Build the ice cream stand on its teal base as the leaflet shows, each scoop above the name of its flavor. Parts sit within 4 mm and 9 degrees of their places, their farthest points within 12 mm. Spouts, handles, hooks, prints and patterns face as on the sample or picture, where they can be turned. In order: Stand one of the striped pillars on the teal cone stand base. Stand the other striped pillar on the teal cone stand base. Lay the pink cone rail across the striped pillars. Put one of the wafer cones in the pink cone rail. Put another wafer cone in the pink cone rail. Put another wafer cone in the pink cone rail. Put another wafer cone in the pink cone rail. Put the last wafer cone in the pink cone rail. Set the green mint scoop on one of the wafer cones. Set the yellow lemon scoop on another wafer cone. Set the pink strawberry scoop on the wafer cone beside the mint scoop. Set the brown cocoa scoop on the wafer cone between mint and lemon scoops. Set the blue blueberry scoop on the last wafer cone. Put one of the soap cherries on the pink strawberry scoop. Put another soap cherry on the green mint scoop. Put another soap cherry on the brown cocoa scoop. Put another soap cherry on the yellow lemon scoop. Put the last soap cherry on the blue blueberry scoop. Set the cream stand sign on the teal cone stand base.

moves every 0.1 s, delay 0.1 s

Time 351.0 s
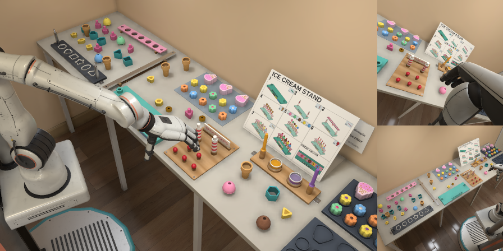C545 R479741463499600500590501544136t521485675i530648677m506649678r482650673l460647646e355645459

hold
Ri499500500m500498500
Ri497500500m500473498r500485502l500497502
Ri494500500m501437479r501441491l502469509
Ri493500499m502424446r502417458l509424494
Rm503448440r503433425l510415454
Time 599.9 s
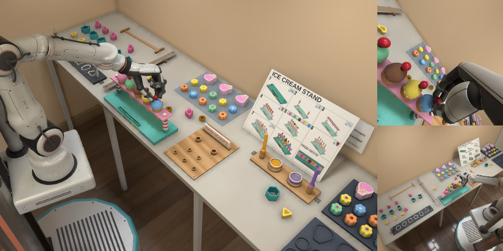C545 R460752549531592477574491566013t521547677i534582678m509582678r486559585l470557577e362645467

hold
hold
Rt500502499i500499500m500498499
Rt500501500i500499500m500499500l500500501
Rt500499500i500501500m500501500l500500501
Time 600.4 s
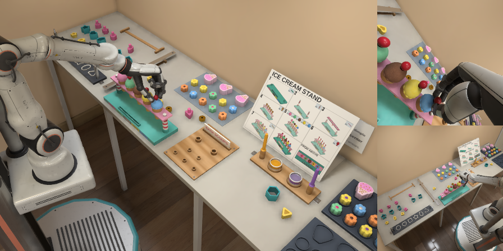C545 R460752549531592478574491566014t521547677i534582678m509582678r486559585l470557577e362645467

Rt500499500i500502500m500502500l500500499
Rt500498500i500503500m500503500l501500499
Rt500497500i500503500m500503500
Rt500493500i500508500m500509500r500500503l500500502
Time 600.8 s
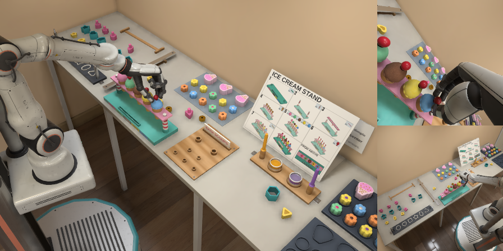C545 R460753549531592477574491566019t521544677i534585678m509585678r486559585l469557577e362645467

Rt500489500i500513500m500514500l501498504
Rt500487500i500516500m500516500l501498505
Rr500500503
Rr500500503l500500503
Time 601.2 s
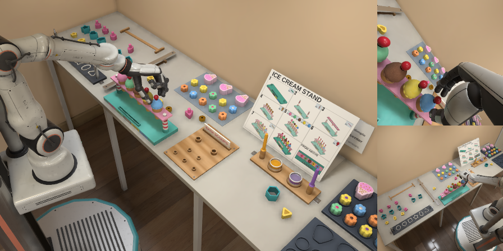C545 R460753549531592477574491566047t521532677i534600678m509601678r486559589l470555582e362645467

Rr500500503
Rr500499502
Rr500499502l501500501
R500496499
R500491499r500499501
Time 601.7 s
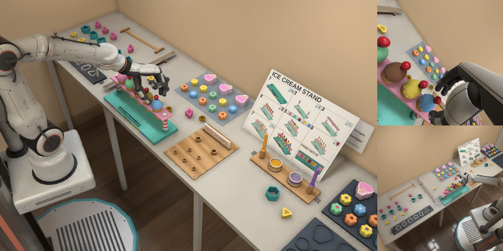C545 R460753549531592477574491566052t521529677i534603678m509603678r486558593l469555584e362645467

R500487499
R500486499
R500489499
R500494500
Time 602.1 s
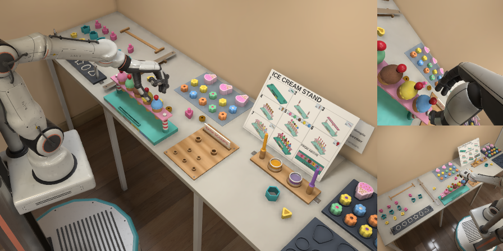C545 R460748549531592478574491566053t521529677i534603678m509603678r486557594l470555585e360645465

hold
hold
hold
R502491498t500505500i500496500m500495500
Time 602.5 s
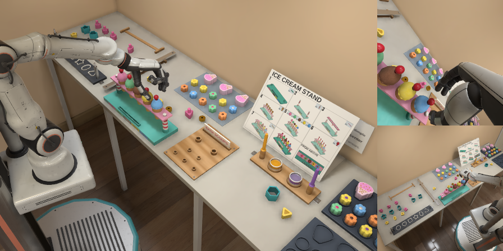C545 R460746549531592477574491566053t521529677i534603678m509603678r486557594l470555585e360645465

R508483496501500501500
R522482491504499501500t500502499i499500500m500499499
R535489487506499502500t500505499i499499500m500498499r500500499l500500499
R539497485506499502500t500501500i500498500m500499500r500500501l501500500
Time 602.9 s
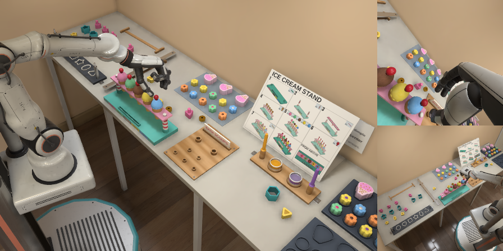C545 R465741548530593480574490567045t521534677i534600678m509599678r486557594l470555585e358645464

R538503485506499501500t500502500i500499500r500500499l500500499
R534506486506499501500t500503500i500498500m500498500r500501496l500501497
R529506488506500500500t500499500i500499500m500500501r500501500l500500501
R525507489505500500500m500501500r500500502l500500502
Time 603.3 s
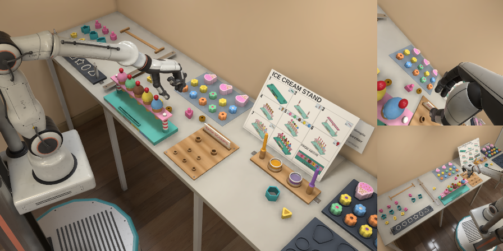C545 R481742543526596489573487567041t521536676i533599678m509598678r486557592l470556583e363645471

R523508490504500500500t500498500m500501500
R523508490504500500500
R522508490504499500500
R522507490504499500500l501500500
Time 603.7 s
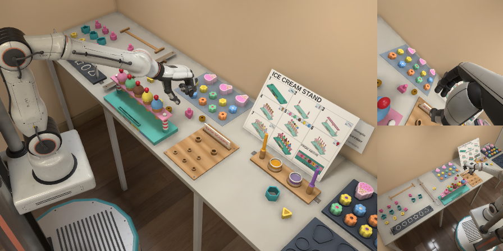C545 R491746539525597496573484566042t521535676i533598678m509598678r486557594l469556585e370645475

R522508491504500501500
R524509491504500501500
R528512489505499501500
R533514487506499501500
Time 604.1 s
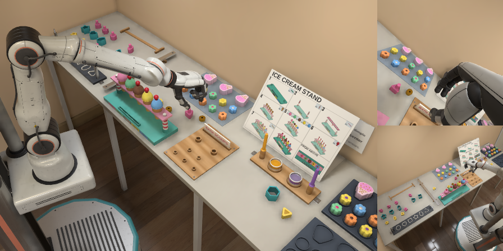C545 R502750536523597502573482566042t521535676i533598678m509598678r486557594l470556585e380646478

R537518486506499501500
R539523485507499501500
R535528487507500500500
R529532489506500500500
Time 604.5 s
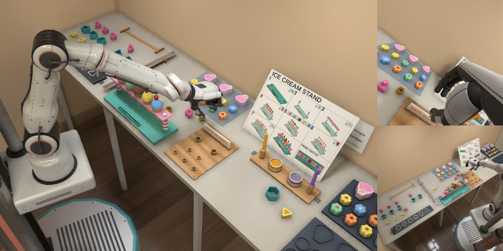C545 R518758531520597511572478565042t521535676i533598678m509598678r486557594l470556585e397651479

R519531493
R509524496502500499500
R501512499501500499500
R499504499
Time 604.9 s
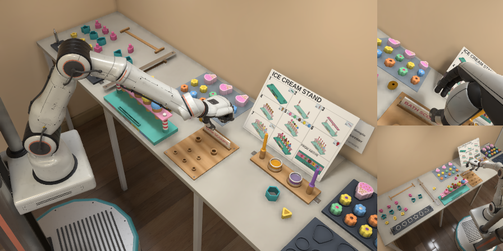C545 R527771528519597517572475564042t521535676i533598678m509598678r486557594l470556585e411657479

R499500500
hold
hold
hold
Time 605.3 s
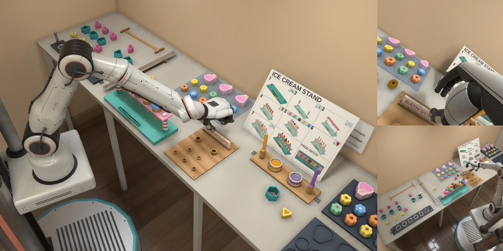C545 R527773528519597517572474564042t521535676i533598678m509598678r486557594l470556585e412658479

hold
R498498501
hold
hold
R499500499
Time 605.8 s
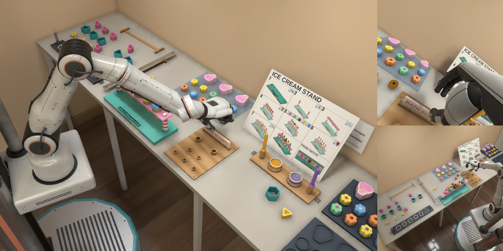C545 R527772528519597517572474564042t521535676i533598678m509598678r486557594l470556585e412658479

R499506499t500504500i500496500m500495500
R500512499
R500519500t500504500i500496500m500495500
R500522500t500504500i500496500m500495500
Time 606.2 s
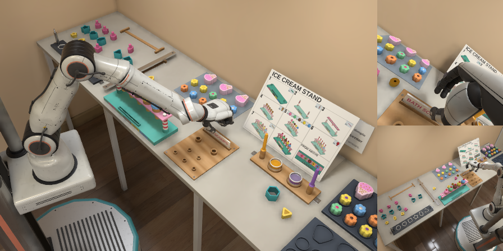C545 R527776528519597517572474564034t521538676i533594678m509594678r486557594l470556585e413659480

R499522499i500496500m500495500
R499518499t500504500i500496500m500495500
R499514499t500504500i500496500m500495500
R499510500t500504500i500496500m500495500
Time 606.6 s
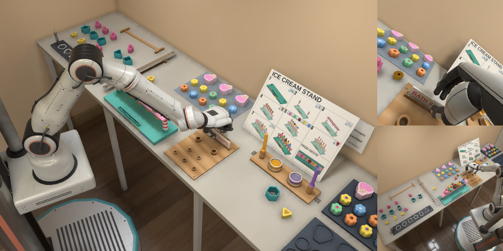C545 R527786528519597517572474564024t522543676i533589678m509588678r486557594l470556585e418662480

Rt500504500i500495500m500495500
R499500500t500504500i500495500m500495500
Rt500504500i500495500m500495500
Rt499504500i500495500m500495500
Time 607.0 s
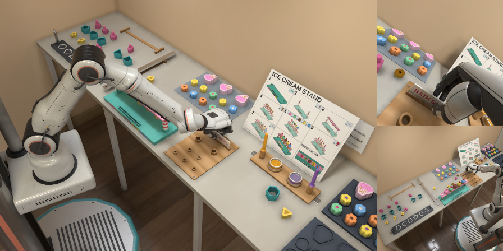C545 R527788528519597517572474564013t522548676i533583678m509581678r486557594l470556585e420663481

Rt499504500i500495500m500495500
Rt500504500i500495500m500495500
Rt500504500i500495500
Rt500501500i500499500m500499499
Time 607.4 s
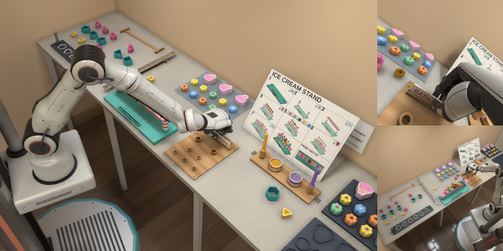C545 R527788528519597517572474564003t521552677i534577678m509576679r486557594l470556585e420663481

Rt501505498i500499499m500497498r500500498l500500498
Rt501506498i499499499r500500496l500500496
Rt501507498i499497499m500495498r500500496l501500496
Rr500500496l501501496
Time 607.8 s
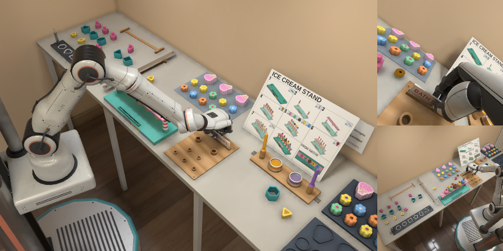C545 R527788528519597517572474564002t521553676i533576678m509576678r486557591l470556582e420663481

Rr500500496l501501496
Ri500498499r500500496
R499498500r500501496l500501497
R499491500
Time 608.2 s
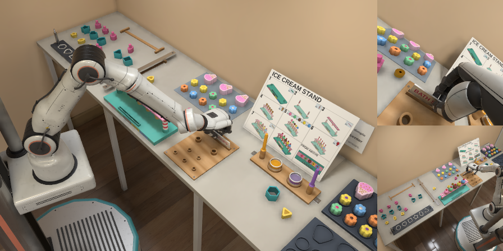C545 R527788528519597517572474564001t521553676i533576678m510575678r486557586l470557578e420663481

R499483499t500507498r499501497l500501497
R500472499
R500464499r499502498
R499459500
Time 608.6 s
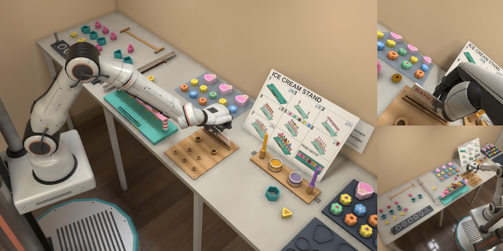C545 R527779528520597517572474564001t521553676i534576678m510574678r486558582l470558574e416661480

R499460500
R499468500
R499480499
R500490500
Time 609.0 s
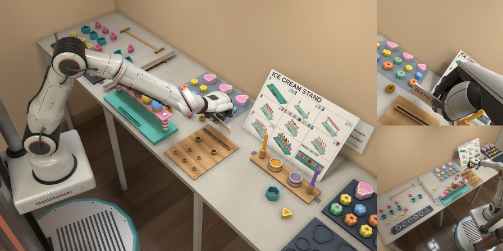C545 R527764528520597517572474564001t521553676i534576678m510574678r486559582l469558574e408656479

hold
R499499500
hold
hold
B502494500
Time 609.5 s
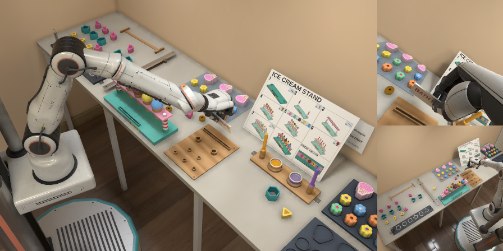C545 R527763528519597517572474564001t521553676i534576678m509574678r486559582l469558574e407655479

B505482500
B509469500
B513458500
B515450500
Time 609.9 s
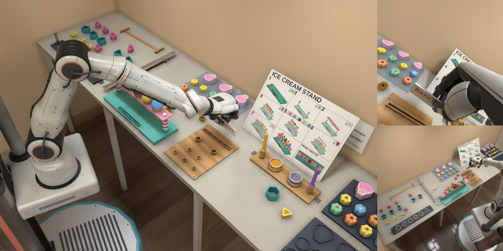C545 R534763521520597516572474564001t521553676i534576678m510574678r486559582l469558574e412655473

B517445501
R499499499501500500500 B518442501
B518442500
B516444500
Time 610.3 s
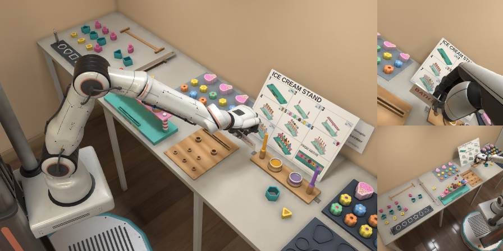C545 R552763502519597517572474564001t521553676i534576678m510574678r486559582l469558574e429655455

B515450500
B513457500
B510467500
B506478500
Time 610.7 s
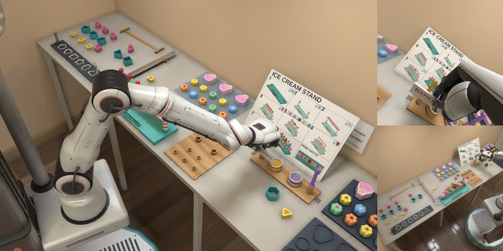C545 R566763485519597518572474564001t521553676i534576678m510574678r486559582l469558574e445655437

Ri500499500r500501499 B503491500
hold
hold
hold
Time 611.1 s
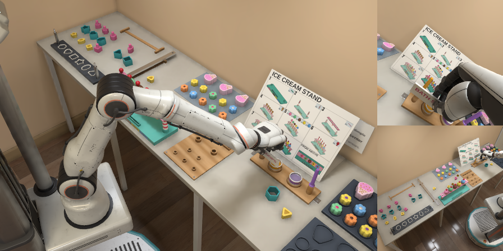C545 R569763483519597518572474564001t522553676i534577678m509574678r486560581l469558574e449655433

hold
hold
hold
R493492502
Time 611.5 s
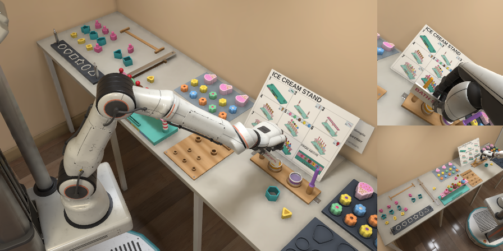C545 R569763483519597517572474564001t522553676i534577678m509574678r486560581l469558574e449655433

R486484506
R477475511
R469471514
R464469517
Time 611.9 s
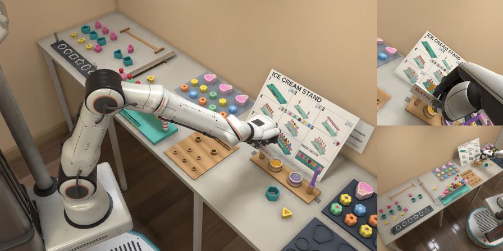C545 R562755486520596518572474564001t522553676i534577678m509574678r486560581l469558574e442652433

R461471519
R458474520
R456477522
R456482522
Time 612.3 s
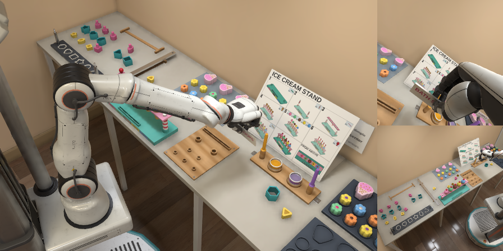C545 R544743494520596517572473564001t522553676i534577678m509574678r486560581l469558574e423646431

R454485523
R454488524
R455491524
R457493522
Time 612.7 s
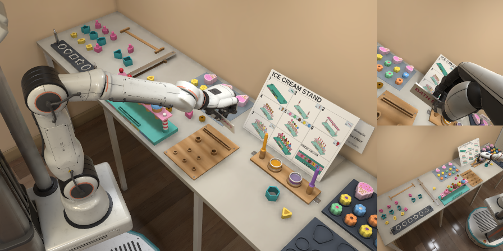C545 R524737505520596517572473564001t522553676i534577678m509574678r486560581l469558574e407645427

R461494520
R465495519501499501500
R468495518
R469496516
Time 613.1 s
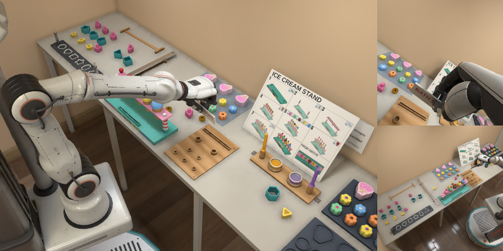C545 R508735513521596518572473564001t522553676i534577678m509574678r486560581l469558574e397646420

R468496516
R467497517
R467497517
R466498518501500500500
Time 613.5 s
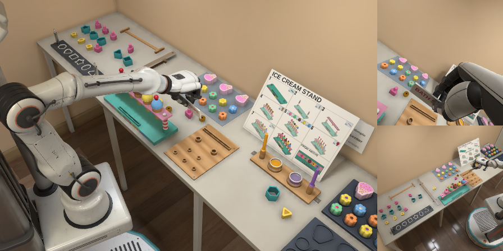C545 R494733520521596518572473564001t522553676i534577678m509574678r486560581l469558574e394647413

R463500519
R459501521501500500500
R457502522502500499500
R455504523502499499500
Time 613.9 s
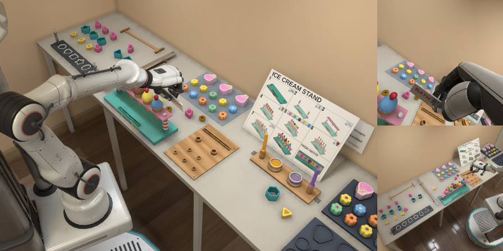C545 R477733529522596519572471563001t522553676i534577678m509574678r486560581l469558574e396648406

R454507524502499499500m499497499
R454512523502500498500
R454516522503499497500
R457520521504499497500
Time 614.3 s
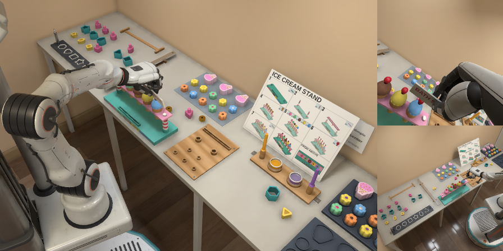C545 R454737541528593523570464562001t521553676i534577678m509574678r486560581l469558574e405647408

R460526520504500497500
R463532519504500497500
R466537518503499497500
R470540517503499498500
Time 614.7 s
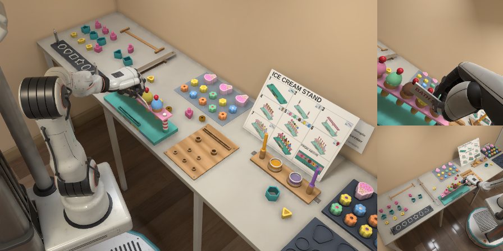C545 R439748549533590528568457559001t522553676i534577678m509574678r486560581l469558574e408645420

R474542516502499499500
R478544515501499499500
R482544514501500500500
R486540512501500500500
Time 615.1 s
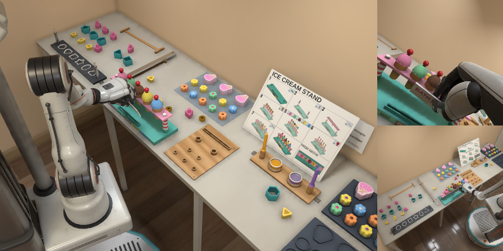C545 R428767556536588530566453559001t521553676i534577678m509574678r486560581l469558574e404647445

R491531508
R495519504
R498509501
hold
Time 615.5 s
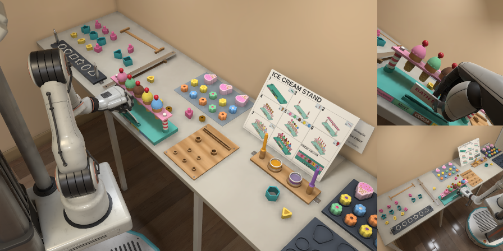C545 R424779560536588531566453558001t521553676i534577678m509574678r486560581l469558574e398652461

hold
hold
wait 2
R501499498
R502500498
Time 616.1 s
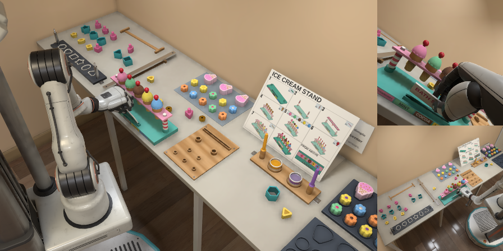C545 R424779560536588531566453558001t521553676i534577678m509574678r486560581l469558574e398652462

hold
hold
hold
R499500499500498500500
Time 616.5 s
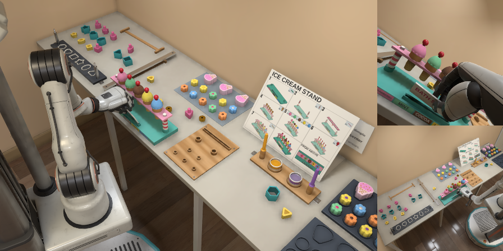C545 R425780559536588531566453558001t521553676i534577678m509574678r486560581l469558574e398652462

R498500498499496499500
R497501497498496498500
R497501498498496499500
R499503499
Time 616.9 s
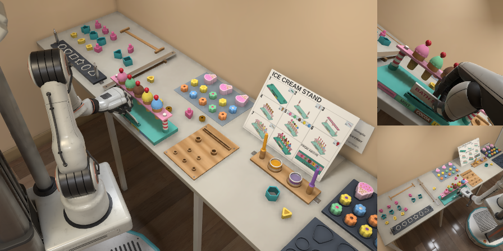C545 R424780559536588531562453563001t521553676i534577678m509574678r486560581l469558574e399652461

R501505499
R501506500
R501505501
R503503502
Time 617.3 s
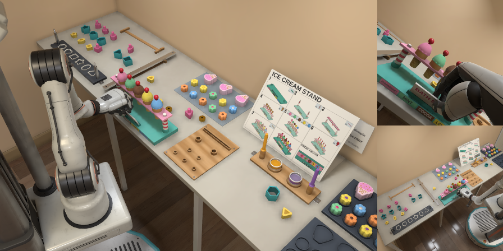C545 R424783559535588531561453564001t521553676i534577678m509575678r486560581l469558574e398653462

R506502503
R507502504
R506503504
R504502502
